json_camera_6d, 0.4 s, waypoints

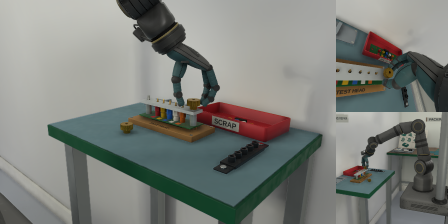R 49 -23 575, -1 96 26, 98 -4 20, 33, tips 12 16 104, 20 62 106, 5 62 105. Base. Camera 206, 0 -96 -27
{"arm": {"position": [0.049, -0.023, 0.575], "rotation": [-0.203, -0.262, 0.943, 0.979, -0.040, 0.200], "gripper": 0.033, "thumb": [0.012, 0.016, 0.104], "index": [0.020, 0.062, 0.106], "middle": [0.005, 0.062, 0.105]}, "base": [0.000, 0.000, 0.000]}

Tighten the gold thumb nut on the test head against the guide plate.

{"arm": {"position": [0.050, -0.025, 0.576], "rotation": [-0.793, -0.170, 0.585, 0.609, -0.206, 0.766], "gripper": 0.033, "thumb": [0.012, 0.017, 0.104], "index": [0.020, 0.062, 0.106], "middle": [0.005, 0.062, 0.105]}, "base": [0.000, 0.000, 0.000]}
